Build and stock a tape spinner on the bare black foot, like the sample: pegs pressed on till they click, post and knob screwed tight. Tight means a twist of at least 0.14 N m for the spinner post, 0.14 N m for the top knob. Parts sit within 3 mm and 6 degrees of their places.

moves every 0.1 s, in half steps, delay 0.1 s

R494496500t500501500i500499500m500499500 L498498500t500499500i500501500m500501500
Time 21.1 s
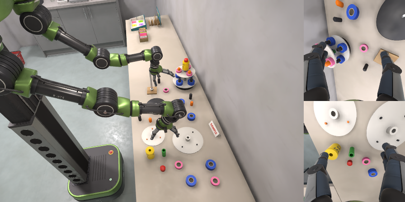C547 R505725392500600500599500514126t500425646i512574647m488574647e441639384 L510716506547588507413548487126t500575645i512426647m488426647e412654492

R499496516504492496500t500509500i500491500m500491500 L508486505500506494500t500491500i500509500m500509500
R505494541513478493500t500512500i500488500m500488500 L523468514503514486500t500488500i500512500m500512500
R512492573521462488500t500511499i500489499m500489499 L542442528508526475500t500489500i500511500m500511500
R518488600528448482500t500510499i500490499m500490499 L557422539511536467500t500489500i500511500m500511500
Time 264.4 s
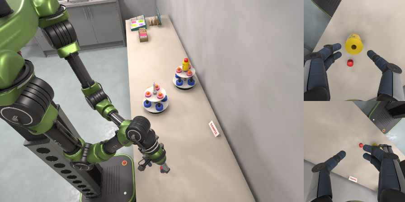C547 R494689332500600501423499564041t500470646i512529646m488529646e412685344 L483735379500600500573500568062t500540645i512461646m488461646e410679430

L498522502
L496546504t500496500i500504500m500504500
L496556504t500492500i500507500m500507500
L496546504t500496500i500503500m500503500
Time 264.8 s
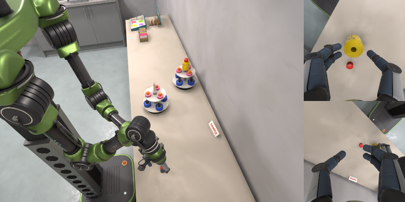C547 R494689332500600501423499564041t500470646i512529646m488529646e412685344 L482740380500600500573500568059t500539645i512462646m488462646e410679430

L498526502t500498500i500502500m500502500
Lt500495500i500504500m500505500
hold
Li500505500m500505500
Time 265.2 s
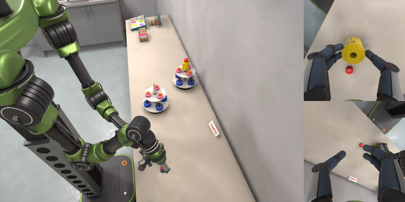C547 R494689332500600501423499564041t500470646i512529646m488529646e412685344 L482745380500600500573500568048t500533645i512467646m488467647e410679430

Lt500499500i500501500m500501500
Lt500494499i500503500m500505499
Lt500489498i500507499m500508498
Lt500487497i500509499m500510498
Li500509498m500510498
L498496502t500487497i500510498m500512498
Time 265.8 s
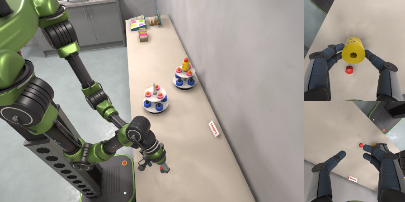C547 R494689332500600501423499564041t500470646i512529646m488529646e412685344 L482745380500600500573500568044t500530645i512469646m488469647e410679430

L498474504
L499450510
L502426530
L502414556
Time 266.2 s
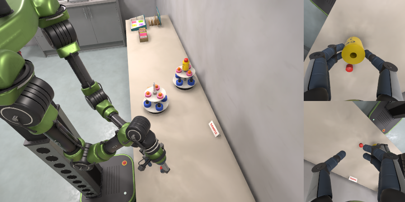C547 R494689332500600501423499564041t500470646i512529646m488529646e412685344 L482741380500600500573500568044t500530645i512469646m488469647e410680430

L504416582
L505426599
L507434607500500500500
L509436609
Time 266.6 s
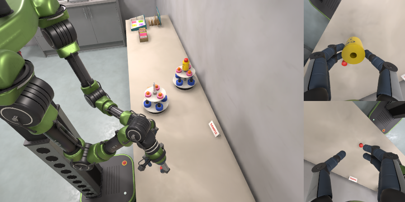C547 R494689332500600501423499564041t500470646i512529646m488529646e412685344 L484727392500600500573500568044t500530645i512469646m488469647e406682437

L509434609
L507434609
L507436607
L507436607
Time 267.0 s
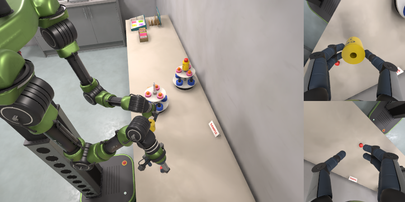C547 R494689332500600501423499564041t500470646i512529646m488529646e412685344 L486715412500600499573501568044t500530645i512469646m488469647e402684444

L509436607
L509434609
L507436609
L507434607
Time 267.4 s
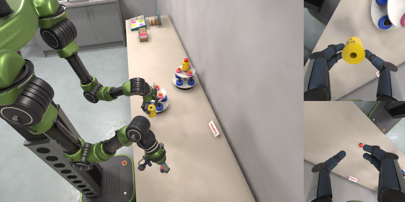C547 R494689332500600501423499564041t500470646i512529646m488529646e412685344 L487703431500600499573501568044t500530645i512469646m488469647e402684448

L507434607
L509434607
L509436607
L507438605
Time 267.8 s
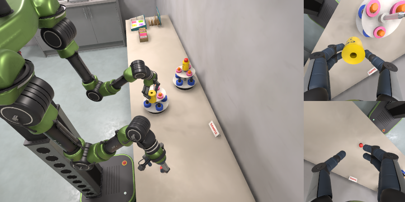C547 R494689332500600501423499564041t500470646i512529646m488529646e412685344 L489692451500600499573501568044t500530645i512469646m488469647e405684451

L506444597
L504454584
L504470562
L501486542
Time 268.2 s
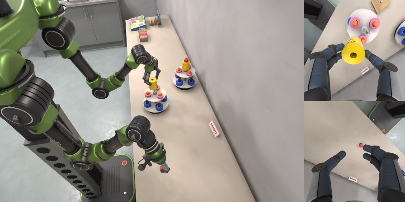C547 R494689333500600501423499564041t500470646i512529646m488529646e412685344 L491682468500600499573500568044t500530645i512469646m488469647e412682455

L499494520
L497498508
hold
hold
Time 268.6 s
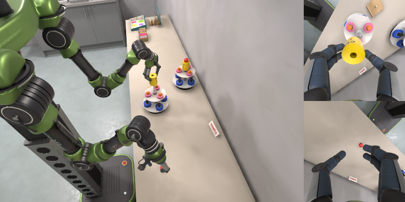C547 R494689333500600501423499564041t500470646i512529646m488529646e412685344 L491680474500600500573500568044t500530645i512469646m488469647e414682456

hold
hold
L498500498
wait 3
L499502516
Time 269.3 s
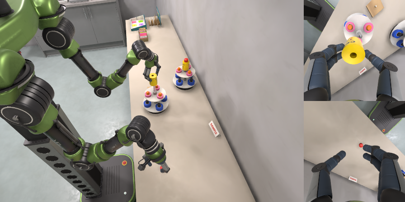C547 R494689333500600501423499564041t500470646i512529646m488529646e412685344 L491680473500600500573500568044t500530645i512469646m488469647e414682456

L500506532500500502500
L501510542
L503514538
L500522524
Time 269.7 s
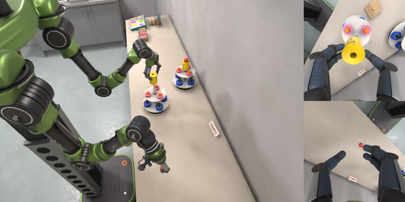C547 R494689333500600501423499564041t500470646i512529646m488529646e412685344 L492682479499600500573501568044t500530645i512469646m488469647e414681458

L499528510
L498530502
L498530500
L498528500
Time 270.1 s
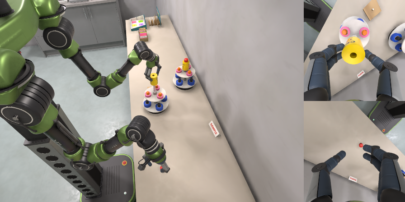C547 R494689333500600501423499564041t500470646i512529646m488529646e412685344 L492687481499600500573501568044t500530645i512469646m488469647e412682458

L496526500
L498516500
hold
hold
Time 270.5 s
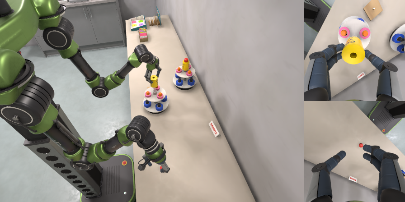C547 R494689333500600501423499564041t500470646i512529646m488529646e412685344 L492691481499600500573501568044t500530645i512469646m488469647e409683458

hold
L496520500
L496542500
L496560500
L498564500
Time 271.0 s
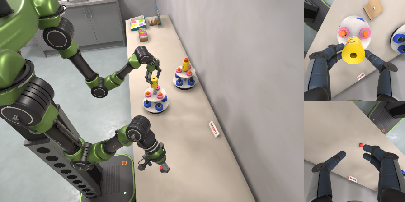C547 R494689333500600501423499564041t500470646i512529646m488529646e412685344 L492694481499600500573501568044t500530645i512469646m488469647e407683457

L498554498
L498540498
L498522498
hold
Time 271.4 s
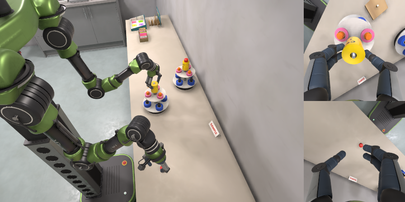C547 R494689333500600501423499564041t500470646i512529646m488529646e412685344 L492704481499600500573501568044t500530645i512469646m488469647e402684456

hold
hold
R501522512 L498500500t500494499i500505499m500506499
R504546524 L498494500t500499500i500500501m500500501
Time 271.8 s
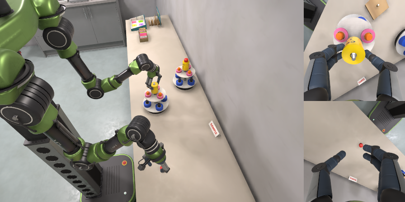C547 R494689333500600501423499564041t500470646i512529646m488529646e412685344 L492705481499600500573501568044t500530645i512469646m488469647e402684456

R505576538500498500500 L498476500t500501500i500498500m500498500
R507594549 L496454500t500502500i500497500m500497500
R510606555500496498500 L492446505500498500500t500503500i500496500m500496500
R510610557500496498500 L485454513500494500500t500508500i500493500m500493500
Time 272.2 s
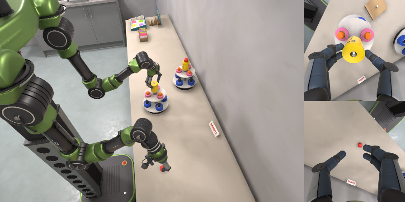C547 R496703340499600501422499563041t500470646i512529646m488529646e406685345 L492701481499600500573501568049t500533645i512467647m488466647e403684457

R510610557 L470484528500488500500t500511500i500491500m500491500
R510610557500496500500 L453514543500482500500t500495500i500505500m500506499
R510610555 L436540560500476500500t500495500i500506500m500507499
R509610551 L425552571500472500500t500497500i500502500m500502500
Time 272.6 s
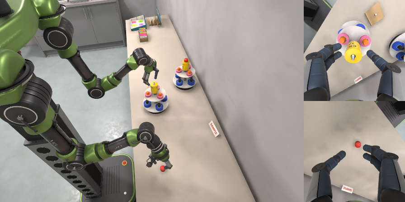C547 R498723350499600500421499561041t500470646i512529646m488529646e402686345 L487699487499600500567501574056t500537645i512463647m488464647e402684457

R505602538500498498500 L419558577500470500500t500496499i500504499m500503499
R504590526 L419560579502468498500t500497500i500504500m500503500
R501568514 L421562577502468498500t500495500i500505500m500505500
R500546506 L423566571502470500500t500500501i500501500m500500501
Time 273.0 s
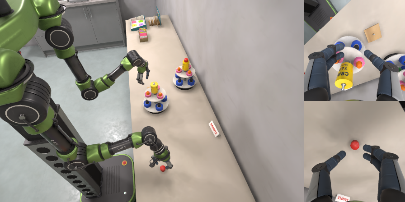C547 R500741357499600500420500560041t500470646i512529646m488529646e402686345 L473710501500600499552501585046t500532645i512468647m488468646e391685455

R500524502 L436570558502474500500t500494499i500504499m500504499
L453570543502478500500t500499500i500502500m500502500
L472560524502484500500t500495499i500504499m500504499
L487544511t500501500i500500501m500501500
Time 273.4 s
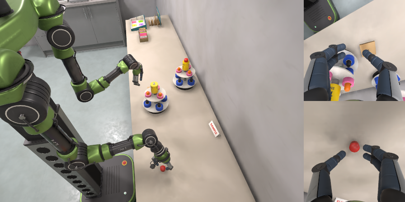C547 R500746357500600500420500560041t500470646i512529646m488529646e403686345 L462722511500600500538500593040t500529645i512472646m488471646e383685452

R498498498500498500500 L496524502
Lt500502501
L498500498
hold
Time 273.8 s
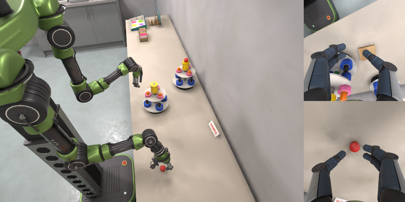C547 R500746357500600500420500560041t500470646i512529646m488529646e403686345 L461727512500600500536500593041t500530646i512471647m488472646e382685451

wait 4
R500500498
hold
hold
hold
R498522498
R498542498t500504500i500496500m500496500
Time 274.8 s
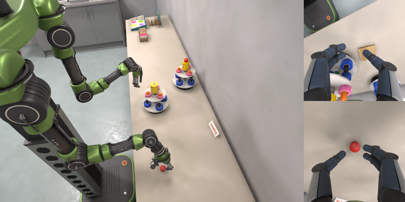C547 R500746357500600500420500560041t500470646i512529646m488529646e403686345 L461727511500600500536500593041t500530646i512471647m488472646e382685451

R498550498t500511500i500489500m500489500
R498540498500502498500t500504499i500498500m500498500
R498524498t500502500i500498500m500498500
Rt500501500i500499500
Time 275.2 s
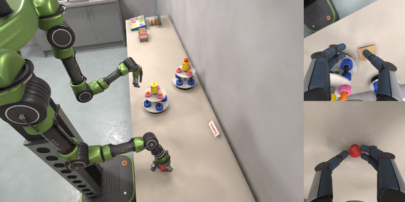C547 R500753357500600500420500560028t500477645i512522647m488522646e404686345 L461727511500600500536500593041t500530646i512471647m488472646e382685451

R498502500t500506499i500495499m500495499
Rt500503500i500497500m500497500
Rt500499500i500499500m500496500
Rt500503499i500498499m500498499
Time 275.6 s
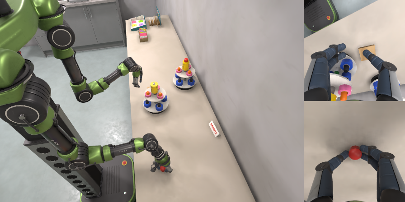C547 R500755357500600500420500560026t500478645i512521647m488521647e403686345 L461727511500600500536500593041t500530646i512471647m488472646e382685451

Rt500508497i500495498m500496498
Rt500510497i500494498m500495498
Rt500507498i500496499m500496499
R498494500i500495499m500495499
R498474502
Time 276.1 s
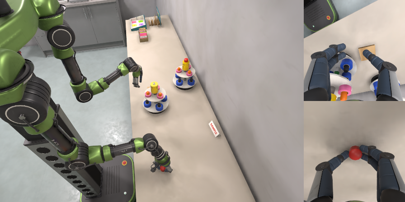C547 R500755357500600500420500560024t500480645i512521646m488521646e403686345 L461727511500600500536500593041t500530646i512471647m488472646e382685451

R497450508500496500500i500494499
R496430528500490500500m500494498
R493422552500484500500t500507498
R489428579500476500500
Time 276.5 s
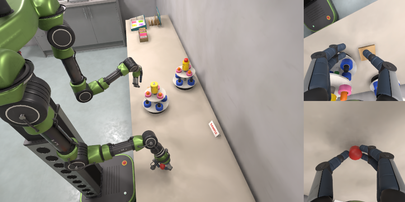C547 R500748359500600500419500559024t500480645i512521646m488521646e403686345 L461727511500600500536500593041t500530646i512471647m488472646e382685451

R487438599502470500500i500493498
R487444611502464502500t500508498m500493499
R486446613500464502500t500509497i500492497m500493498
R486446613500464500500m500492498
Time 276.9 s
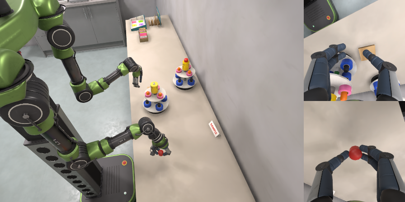C547 R498736375500600500410500544023t500480645i512520646m488521646e404686346 L461727511500600500536500593041t500530646i512471647m488472646e382685451

R486446613502464500500
R486444615502464500500
R486444615502464500500
R486446613500464500500
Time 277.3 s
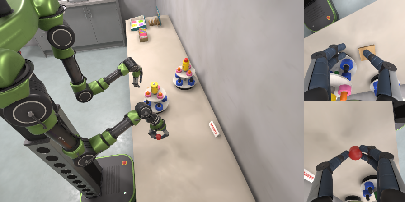C547 R496726396500600500403500522023t500480644i512520646m488521646e409685350 L461727512500600500536500593041t500530646i512471647m488472646e382685451

R486446613502464502500
R486446613502464502500
R486444613502466500500
R486444613502466500500
